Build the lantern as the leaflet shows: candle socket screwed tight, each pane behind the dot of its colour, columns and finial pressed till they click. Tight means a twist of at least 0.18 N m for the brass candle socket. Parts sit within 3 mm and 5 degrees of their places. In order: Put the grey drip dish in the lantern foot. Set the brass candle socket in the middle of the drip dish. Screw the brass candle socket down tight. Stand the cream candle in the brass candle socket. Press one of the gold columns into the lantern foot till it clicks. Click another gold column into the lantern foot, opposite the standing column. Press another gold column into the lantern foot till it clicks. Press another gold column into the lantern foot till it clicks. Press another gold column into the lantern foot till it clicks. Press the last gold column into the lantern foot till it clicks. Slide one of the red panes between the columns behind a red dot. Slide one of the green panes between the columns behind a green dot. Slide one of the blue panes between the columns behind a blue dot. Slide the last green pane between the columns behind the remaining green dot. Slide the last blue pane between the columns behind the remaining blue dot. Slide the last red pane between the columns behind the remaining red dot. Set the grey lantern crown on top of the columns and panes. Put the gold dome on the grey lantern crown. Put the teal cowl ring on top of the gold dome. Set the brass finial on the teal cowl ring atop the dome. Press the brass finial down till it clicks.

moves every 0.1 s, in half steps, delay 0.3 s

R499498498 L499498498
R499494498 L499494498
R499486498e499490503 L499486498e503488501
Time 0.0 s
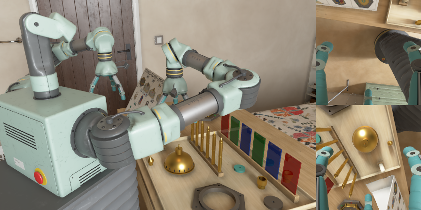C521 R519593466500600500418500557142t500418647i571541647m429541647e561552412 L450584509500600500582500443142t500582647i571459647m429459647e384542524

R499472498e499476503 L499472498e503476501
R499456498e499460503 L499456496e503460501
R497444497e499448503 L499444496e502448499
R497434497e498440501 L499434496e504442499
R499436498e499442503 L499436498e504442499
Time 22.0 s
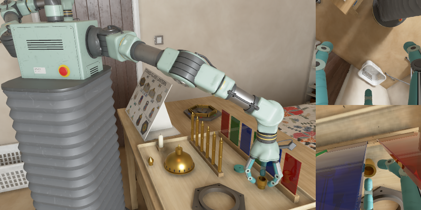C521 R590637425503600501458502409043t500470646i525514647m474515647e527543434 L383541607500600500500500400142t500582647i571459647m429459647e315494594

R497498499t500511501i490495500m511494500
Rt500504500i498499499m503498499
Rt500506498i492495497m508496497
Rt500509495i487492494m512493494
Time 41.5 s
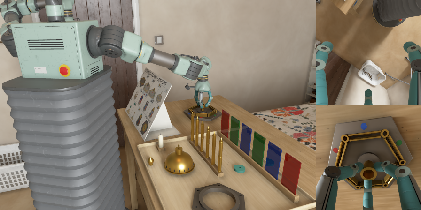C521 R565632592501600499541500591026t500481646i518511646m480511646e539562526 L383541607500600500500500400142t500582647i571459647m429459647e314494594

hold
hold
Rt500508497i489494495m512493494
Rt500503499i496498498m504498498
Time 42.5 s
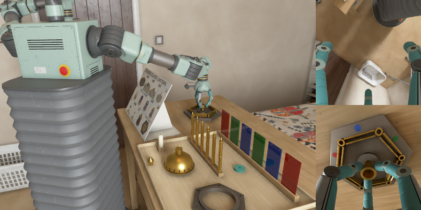C521 R565631592501600500548499588031t500478646i520512646m477512647e539562526 L383541607500600500500500400142t500582647i571459647m429459647e315494594

Rt500498500i501501500
Rt500498500i502501500
R497496497500492500500t500498500
R497496499500454500500
R497496499500410500500
R499496498500374500500
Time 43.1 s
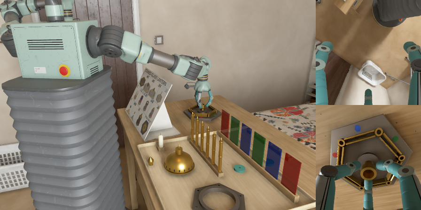C521 R565632592501600500548500588038t500474646i523514646m476514647e539562526 L383541607500600500500500400142t500582647i571459647m429459647e315494594

R499496496500360500500
R497496497500356500500
R497496499500356500500
R496496499500356500500
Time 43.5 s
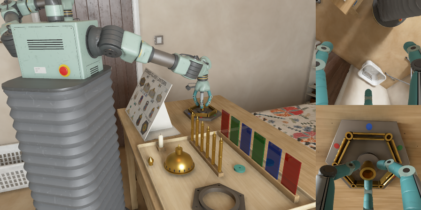C521 R565632592500600500511500599039t500473646i524514646m476514647e540561526 L383541607500600500500500400142t500582647i571459647m429459647e315494594

R497496499500356500500
R497496497500356500500
R497496497500356500500
R499496498500356500500
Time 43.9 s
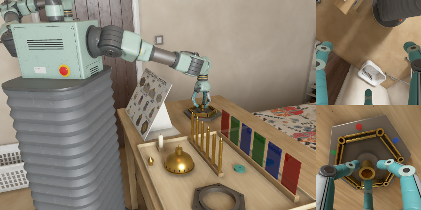C521 R565632592500600500427500568039t500473646i524514646m476514647e541557526 L383541607500600500500500400142t500582647i571459647m429459647e315494594

R497496499500356500500
R497496499500356500500
R497496499502356499500
R497496499502354499500
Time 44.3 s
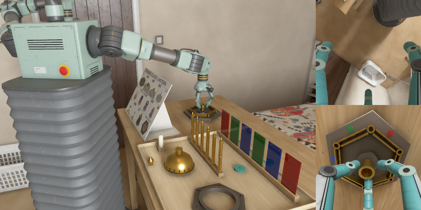C521 R565632592500600500400500492039t500473646i524514646m476514647e542555527 L383541607500600500500500400142t500582647i571459647m429459647e315494594

R497496499500354500500
R497496497500354500500e497498509
R497496497500356500500
R497496497500356500500
